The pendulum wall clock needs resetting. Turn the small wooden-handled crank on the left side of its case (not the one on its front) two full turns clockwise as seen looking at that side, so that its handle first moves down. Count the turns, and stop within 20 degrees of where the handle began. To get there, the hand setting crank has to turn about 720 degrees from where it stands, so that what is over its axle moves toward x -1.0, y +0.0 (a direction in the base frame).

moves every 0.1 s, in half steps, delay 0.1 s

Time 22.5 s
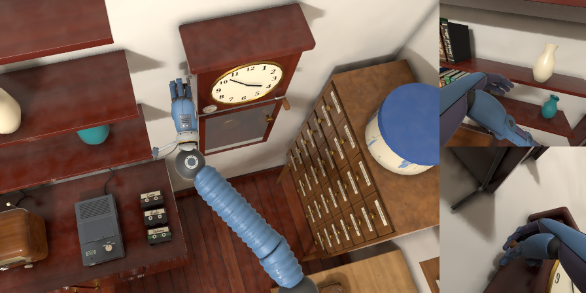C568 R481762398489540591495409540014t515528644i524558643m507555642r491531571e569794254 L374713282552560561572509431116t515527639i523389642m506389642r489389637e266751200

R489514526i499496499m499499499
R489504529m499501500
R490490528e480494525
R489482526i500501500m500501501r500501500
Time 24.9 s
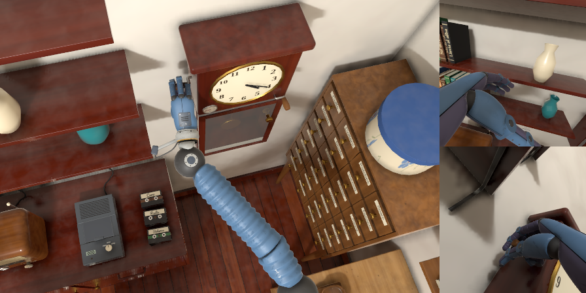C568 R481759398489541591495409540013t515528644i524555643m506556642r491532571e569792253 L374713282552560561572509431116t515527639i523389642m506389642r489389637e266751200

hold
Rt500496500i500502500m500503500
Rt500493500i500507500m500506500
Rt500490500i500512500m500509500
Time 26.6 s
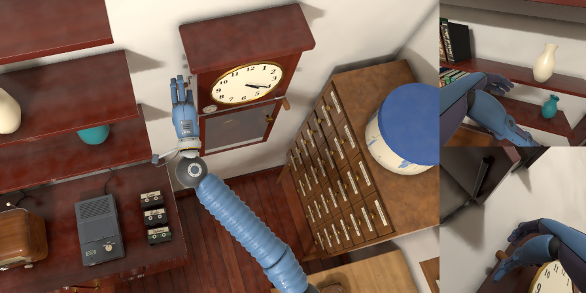C568 R483748385489540591495408540070t515499643i523583642m506583642r491532571e574792245 L374713282552560561572509431116t515527639i523389642m506389642r489389637e266751200

R513462420e525516466
R511468425
R509474438
R505480456
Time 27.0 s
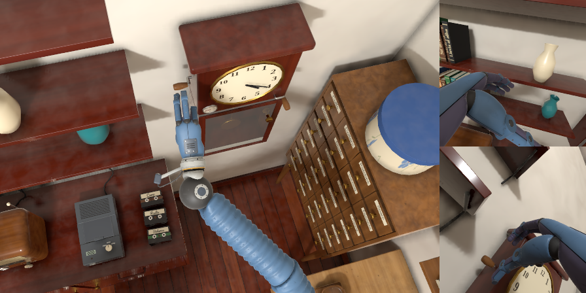C568 R486742369489540591495408540070t515498643i523584642m506584642r491532571e578795238 L374713282552560561572509431116t515527639i523389642m506389642r489389637e266751200

R503488476
R499492489
R497496495
hold
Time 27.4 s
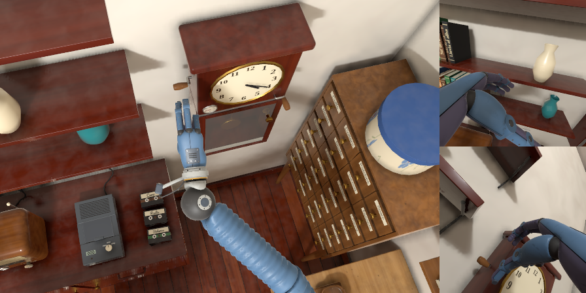C568 R487740365489540591495409540070t515498643i523584642m506584642r491532571e579795237 L374713282552560561572509431116t515527639i523389642m506389642r489389637e266751200

hold
hold
hold
R498496496
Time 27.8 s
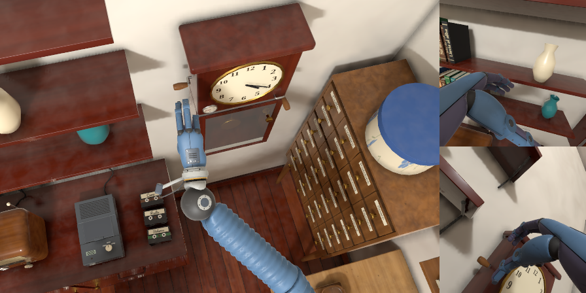C568 R487740365489540591495409540070t515498643i523584642m506584642r491532571e579795237 L374713282552560561572509431116t515527639i523389642m506389642r489389637e266751200

hold
hold
hold
hold
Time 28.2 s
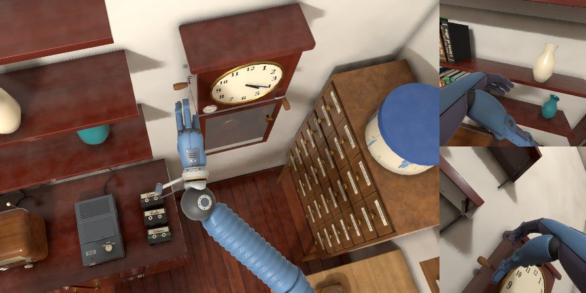C568 R487740365488540591495409540070t515498643i523584642m506584642r491532571e579795237 L374713282552560561572509431116t515527639i523389642m506389642r489389637e266751200

hold
hold
hold
hold
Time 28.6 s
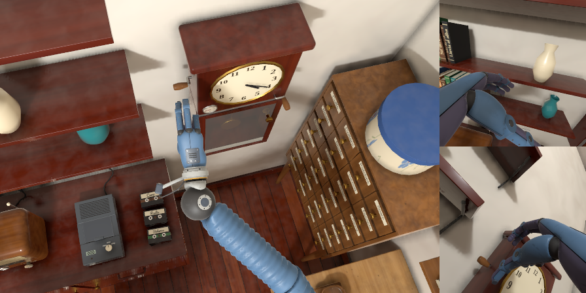C568 R487740365488540591495409540070t515498643i523584642m506584642r491532571e579795237 L374713282552560561572509431116t515527639i523389642m506389642r489389637e266751200

done
